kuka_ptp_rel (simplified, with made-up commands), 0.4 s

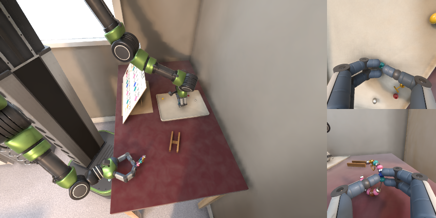R joints 16 -5 47 96 -82 -50, 448 -121 51, 91 41 -2, 41 -91 4, 4, tips 0 -11 129, 12 9 131, -12 11 130. L joints 10 21 50 -32 -91 -55, 514 351 4, 3 -3 -100, -63 77 -4, 2, tips 0 11 129, 12 -11 131, -12 -6 129. Torso joints 755. Base. Camera 625 -303 732, -20 61 -77, 94 35 2

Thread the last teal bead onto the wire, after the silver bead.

R: PTP_REL {A1 0.06, A2 -0.07, A3 0.08, A4 -0.03, A5 -0.05, A6 -0.01}
R: GRIP(0.0)
L: PTP_REL {A1 -0.03, A2 -1.76, A3 5.58, A4 -0.08, A5 -3.22, A6 -2.01}
L: GRIP(0.0)
